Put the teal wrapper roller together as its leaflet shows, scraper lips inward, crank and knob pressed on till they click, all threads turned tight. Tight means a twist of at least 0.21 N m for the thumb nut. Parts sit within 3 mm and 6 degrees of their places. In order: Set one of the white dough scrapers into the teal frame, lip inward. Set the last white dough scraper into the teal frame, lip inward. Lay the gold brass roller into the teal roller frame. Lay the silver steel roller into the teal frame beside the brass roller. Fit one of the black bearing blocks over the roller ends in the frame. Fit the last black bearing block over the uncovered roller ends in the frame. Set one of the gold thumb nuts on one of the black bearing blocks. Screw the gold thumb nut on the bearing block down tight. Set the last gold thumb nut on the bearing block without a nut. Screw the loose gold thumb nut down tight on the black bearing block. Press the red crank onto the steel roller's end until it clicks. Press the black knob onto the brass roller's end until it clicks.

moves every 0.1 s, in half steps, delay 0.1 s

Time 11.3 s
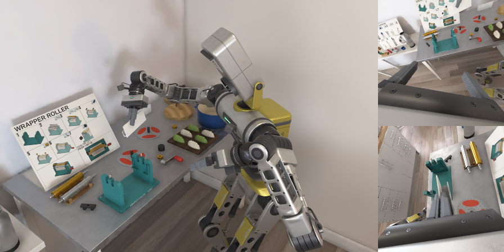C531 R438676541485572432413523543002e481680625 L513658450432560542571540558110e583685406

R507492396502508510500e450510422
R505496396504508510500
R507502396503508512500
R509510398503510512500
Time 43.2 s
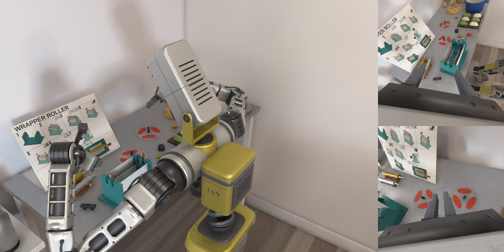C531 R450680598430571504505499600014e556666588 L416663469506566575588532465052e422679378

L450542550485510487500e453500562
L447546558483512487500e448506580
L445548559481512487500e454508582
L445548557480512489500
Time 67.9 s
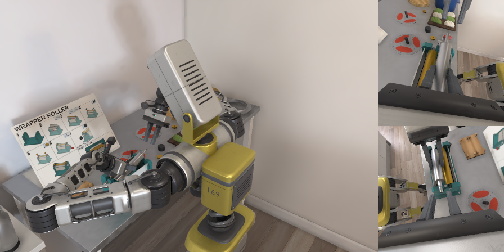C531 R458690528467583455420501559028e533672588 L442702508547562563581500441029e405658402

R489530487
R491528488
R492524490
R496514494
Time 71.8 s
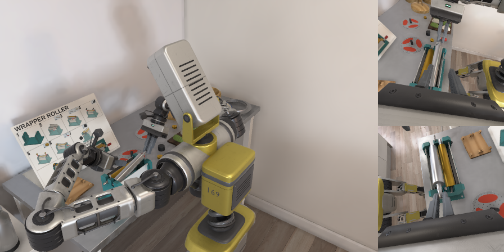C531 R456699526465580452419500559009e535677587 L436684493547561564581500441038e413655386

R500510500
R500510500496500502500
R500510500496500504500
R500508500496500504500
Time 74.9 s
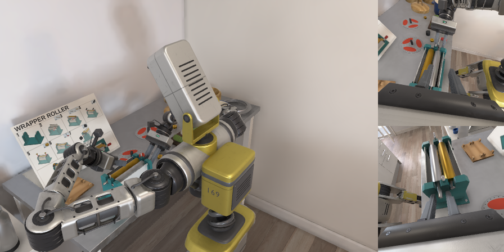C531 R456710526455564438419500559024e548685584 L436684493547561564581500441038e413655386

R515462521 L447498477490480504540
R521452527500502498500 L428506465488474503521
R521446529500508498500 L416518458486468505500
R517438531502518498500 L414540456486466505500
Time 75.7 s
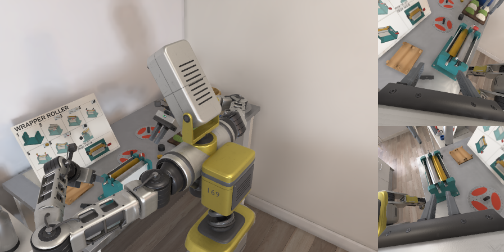C531 R463687537444567452436501577024e560670586 L407700479517575564597498477080e421658375

R511434527504534496500 L466584492492480504500
R511438527504532496500 L480566499494486504500
R511442525502528496500 L492542504496492502500e490500510
R509456518500522496500 L498520504e492496508
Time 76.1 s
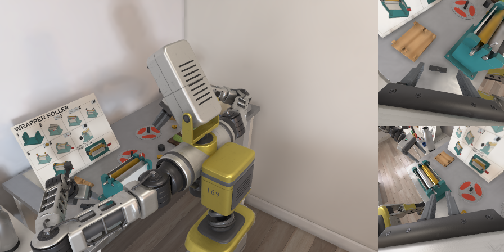C531 R465673543435570469457500590024e561664587 L401716478507579561599499490080e419660377

R505472512500514498500 L500506502
R502486506500506500500
hold
R500500500
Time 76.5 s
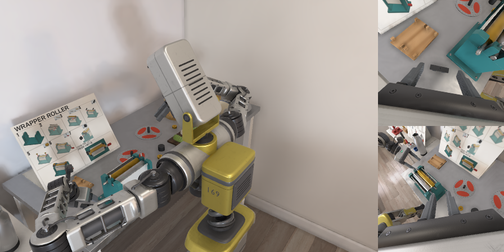C531 R467668545434571475465500594024e560662587 L401718478506579561600499490080e419659378

hold
hold
L500520508
L501538516
R500500500 L501542518
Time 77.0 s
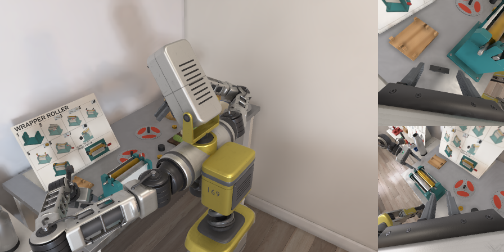C531 R467668545434571475465500594024e561662587 L401722480507579561600499490080e417660380

L501536514
L502530510
L500524508
L500514506
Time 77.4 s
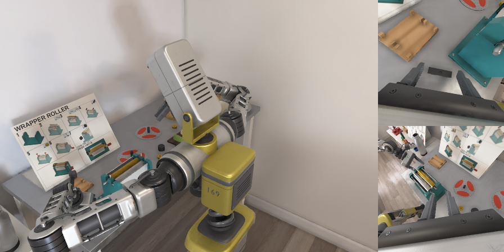C531 R467668545434571475465500594024e561662587 L401729483507579561600499490080e415662383

hold
hold
L502500500500500500460
L500500500500500500460
L500500500500500500460
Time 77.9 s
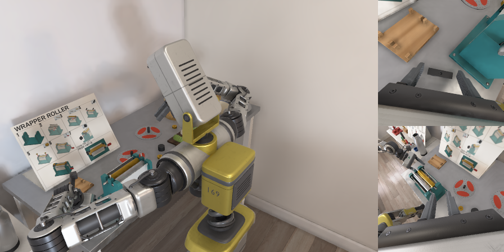C531 R467668545434571475465500594024e561662587 L401729483506579561600499490062e415662383

L500500500500500500490
L500500500500500500490
L500500500500500500490
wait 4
L500478500500504498500
L502454498500508496500
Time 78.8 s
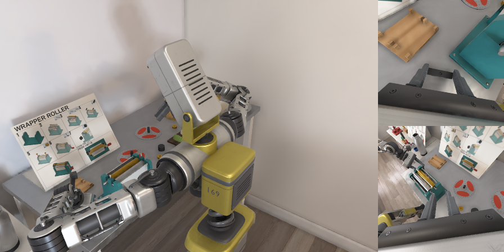C531 R467668545434571475465500594024e561662587 L401727483508579561599499489059e415662383

L508432490500518494500
L517418485500528492500
L531408487500532492500
L546406494502532494500
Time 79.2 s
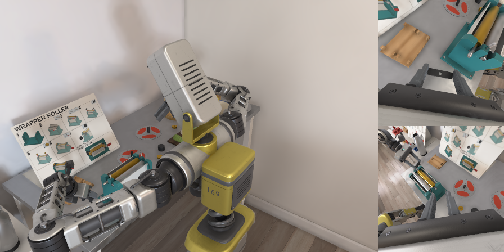C531 R467668545434571475465500594024e561662587 L405710480522578559596494472059e416659381

Re500500502 L562414509502532500500e494478508
L569428525502532504500e483476525
L568450543502528504500e472482543
L562472549502526506500e470482549
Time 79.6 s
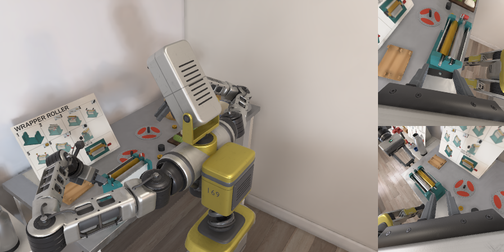C531 R467667545434571475465500594024e561662587 L419694485534578553586496450059e413654385

L544494540502520506500
L525508527500512504500
L511510513500506502500
hold
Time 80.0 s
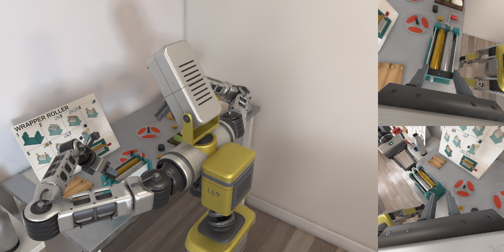C531 R467668545434571475465500594024e561662587 L426694492537579549581499441059e409653392

L500500500
hold
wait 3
L500502500498500502500
L498504502494500506500
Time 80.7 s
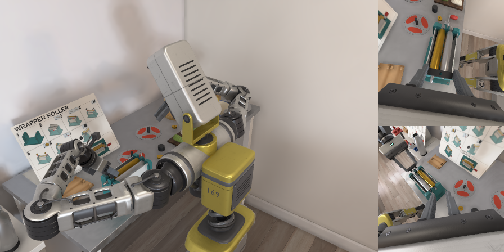C531 R467668545434571475465500594024e561662587 L426695492536579549581500441059e409653393

L498506502492500506500
L500508500
L502508500
L500510500
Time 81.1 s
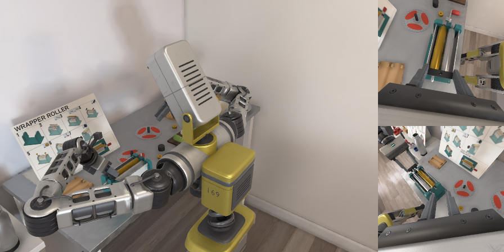C531 R467668545434571475465500594024e561662587 L426696492534582546581499441059e408652394

L500510500
L500510500
L500510500
L500510500
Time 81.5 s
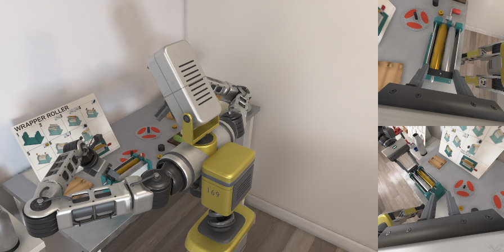C531 R467668545434571475465500594024e561662587 L426698492534582546581499441059e408653394

L500510500
L500510500
L500510500
L500510500
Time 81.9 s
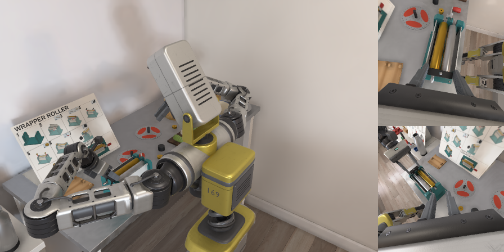C531 R467668545434571475465500594024e561662587 L426701492534582546581499441059e408654394

L500508500
hold
hold
L500500500
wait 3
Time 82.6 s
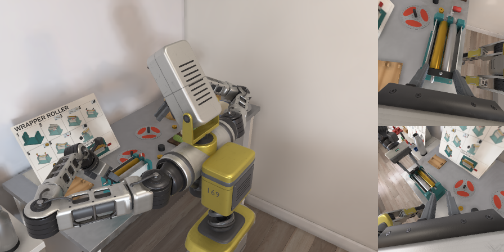C531 R467668545434571475465500594024e561662587 L426701492534582546581499441059e408654394

L500500500500500500511
hold
hold
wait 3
L496480494
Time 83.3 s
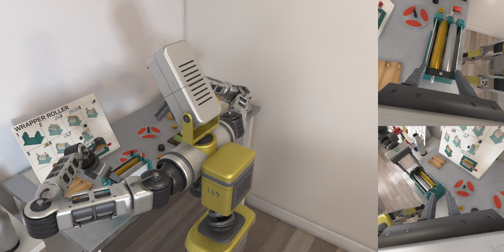C531 R467668545434571475465500594024e561662587 L426701492534582546581499441070e408654394

L492458490
L489446485500496500500
L485444483500490500500
L479454481502480500500
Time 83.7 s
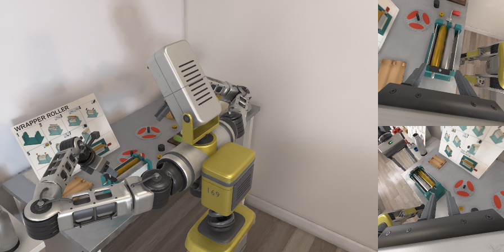C531 R467668545434571475465500594024e561662587 L423691489533582547583500444070e410652391

L473468477504470500500
L467480470504464502500
L463490468504464502500
L463498468504466500500
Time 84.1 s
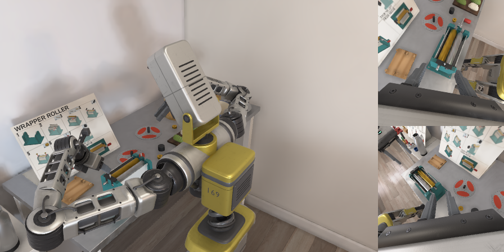C531 R467667545434571475465500594024e561662587 L416686483519581556594502466070e416653381

L463502468504466500500
L462506466504464500500
L462508466504464502500
L460510464504464502500
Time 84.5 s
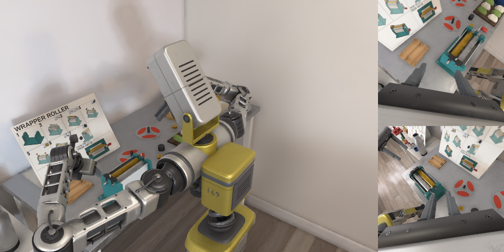C531 R467668545434571475465500594024e561662587 L408687476502579562600503493070e423656373

L460512462504464500500
L458514460504464500500
L458514460504466502500
L456514460504466502500
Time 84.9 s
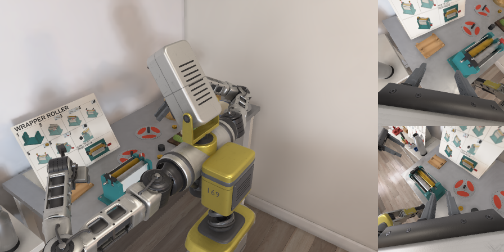C531 R467668545434571475465500594024e561662587 L398689467484576563598503520070e431659366

L456516458504464500500
L456516456504464500500
L454516456504464500500e529514485
L454514454504464502500
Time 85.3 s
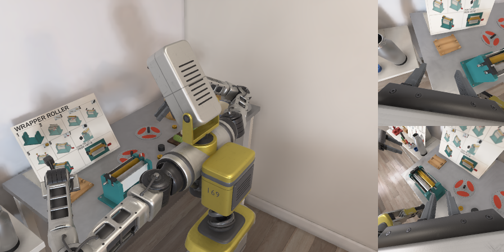C531 R467668545434571475465500594024e561662587 L388693458468574558589502546070e438661361

L454514454504464502500
L454514454504466500500
L456512454504466500500
L460510458504466502500
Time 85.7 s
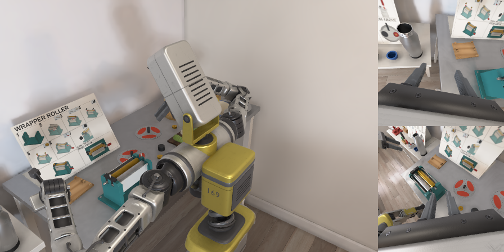C531 R467667545434571475465500594024e560662587 L378696447453572550573501568070e442662359

L466506462504470502500
L473504473502478500500
L483502481500486500500
L492502492500494500500
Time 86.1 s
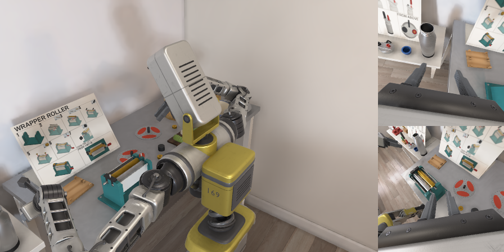C531 R467668545434571475465500594024e560662587 L372697441444571542560500580070e444662358

L498500498
hold
hold
R500496500e500494500 L500494500e502504500
R500482500e500480500 L500482500e500490500
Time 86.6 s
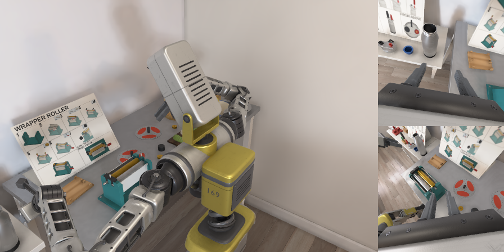C531 R467667545434571475465500594024e560662587 L372697441444571542560500580070e444662358

R500466500e498468500 L500466500e500472500
R500458500e496462500 L502458500e500462500
R500458500e500458500 L500458500e500456500
R500468500e504460498 L500468500e500458500
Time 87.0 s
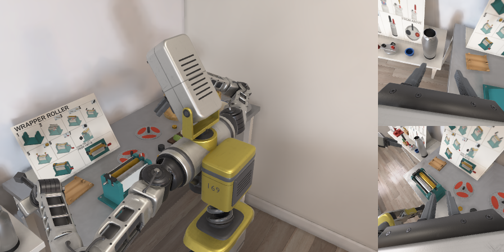C531 R467660545434571475465500594024e560654587 L372689441444571542560500580070e444655358

R500484500e504476498 L500484500e500476500
hold
hold
hold
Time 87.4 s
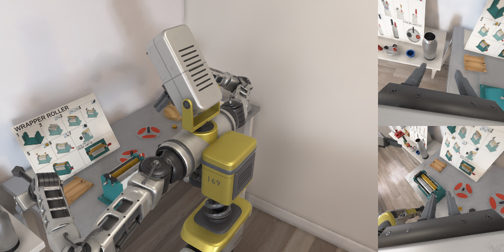C531 R467657545434571475465500594024e561651587 L372686441444571542560500580070e444651358

hold
hold
B500500497
B500500492
B500500485
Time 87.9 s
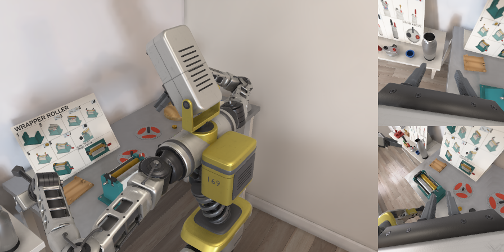C531 R467656546434571476466500594024e562651587 L372686442444571543561500579070e443652359

B500500478
L500500502 B501500471
R502500500 B501500464
B501500458
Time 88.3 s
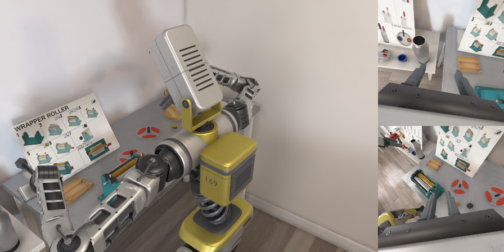C531 R475656550432571482474500597024e572651582 L370686456448571547567500574070e434651366

B500500453
B500500448
L500500502 B501500442
B501500437
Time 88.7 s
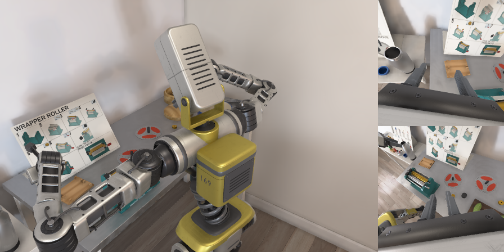C531 R489656556430571493490500600024e591651572 L371686480456571555578500562070e419651382

R500500502 B501500433
R502500500500502500500 B501500429
B501500425
B501500422
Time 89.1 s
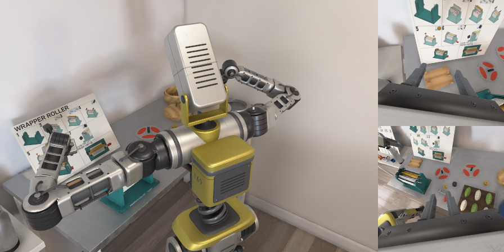C531 R510657561430571509513500599024e613651554 L378686512469571563590500544070e403651406

B501500421
B501500419
B501500418
B501500417
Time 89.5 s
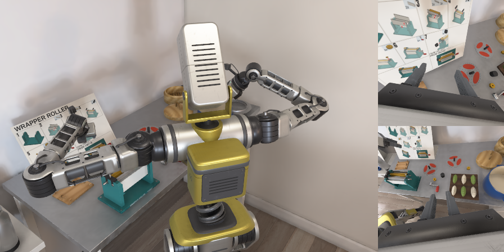C531 R534656560434571526537500593024e632651529 L394686546486571569598500520070e392651436

B502500417
B502500418
B501500419
B501500420
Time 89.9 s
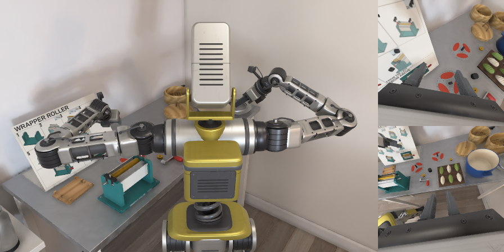C531 R558657554443571542559500581024e645651498 L418686575504571570600500495070e389651470

B501500423
B501499426
B501499429
B501500433
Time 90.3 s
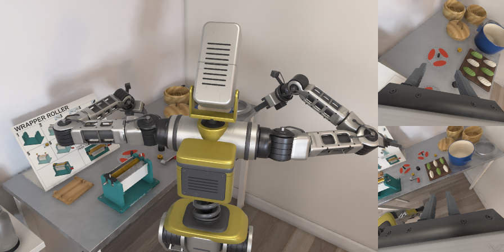C531 R578657543454571554576500565024e649651469 L447686595520571567596500472070e394651500

B501500438
B501500442
B501500447
B500500453
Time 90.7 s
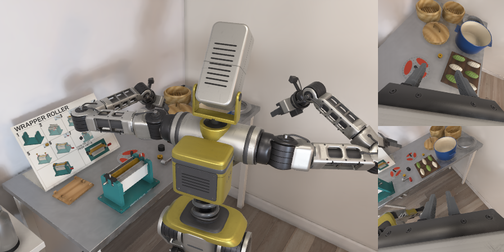C531 R591657531464571561587500550024e648651445 L472686607532571563589500455070e403651522

B500500459
B500500465
R500500502 L498500500 B501500472
B501500478
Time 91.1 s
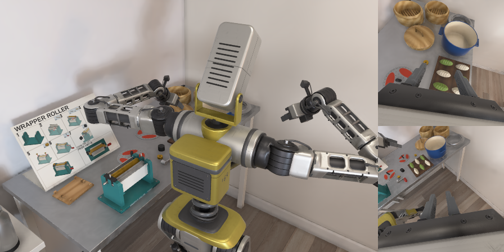C531 R598656523471571565592500540024e645651432 L487686611538571559584500446070e410651534

B500500485
R498500500500498500500 L498500500 B500500492
B501500498
R500500502 L498500500 B507500500
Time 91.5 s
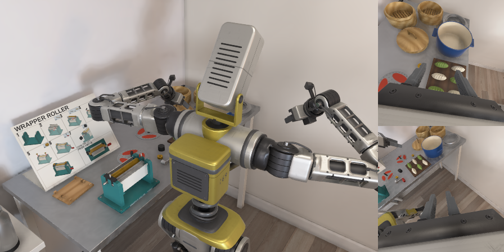C531 R599656521473571565592500538024e644651428 L492686612540571558582500443070e412651537

L500500500 B515500501
B523500501
B530500501
B538500501
